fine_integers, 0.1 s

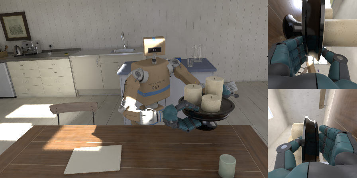R 765 -351 200, 55 83 -5, -1 -5 -100, 45, tips 0 -37 179, 43 34 184, 14 34 184, -14 34 184, -43 34 184. L 697 -110 200, 0 -100 -3, 2 -3 100, 46, tips 0 34 178, 43 -38 184, 14 -38 184, -14 -38 184, -43 -38 184. Camera 1375 -1186 736, -76 55 -34, 61 79 -7
76539,-35087,19996,-15698,4644,-4626,4538,0,-3727,17936,4273,3389,18356,1425,3394,18357,-1424,3392,18357,-4273,3389,18356,69718,-11010,19990,15981,123,-133,4595,0,3365,17850,4273,-3810,18386,1424,-3813,18387,-1425,-3816,18387,-4273,-3802,18385

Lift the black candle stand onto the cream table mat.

77662,-32656,18388,-15568,4522,-4424,3078,0,-1319,17137,4273,1980,18003,1424,1803,17959,-1424,1801,17958,-4273,1981,18003,70324,-8735,18508,15737,117,137,3129,0,1478,17271,4273,-2294,18059,1424,-2297,18060,-1424,-2300,18061,-4273,-2264,18054
